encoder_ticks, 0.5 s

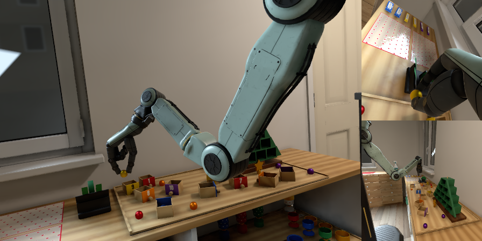R joints 41 27 99 29 -98 -40, 596 -300 154, 3 -2 -100, 98 18 3, 7, tips 20 37 149, 21 73 151, 8 53 83, -13 49 73. Torso joints 618. Base. Camera 256 514 391, 15 -98 -10, -99 -14 -10
2512,2357,3179,2373,934,1592,7,20,37,149,21,73,151,8,53,83,-13,49,73,618,0,0,2048

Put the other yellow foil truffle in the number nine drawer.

2563,2447,2916,2306,1129,1628,0,20,42,148,22,68,149,8,53,83,-13,49,73,618,0,0,2048
